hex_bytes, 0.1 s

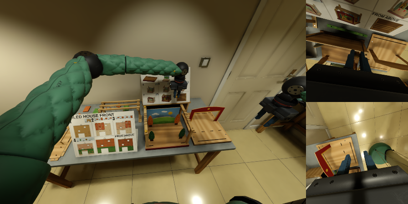R 577 430 343, 0 100 0, 9 0 -100, 40. L 175 471 615, 0 100 0, 100 0 9, 17. Base. Camera 722, 0 65 76, 100 0 0

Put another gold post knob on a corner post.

800800800800800800A2E79D898888800800800FFF800800800
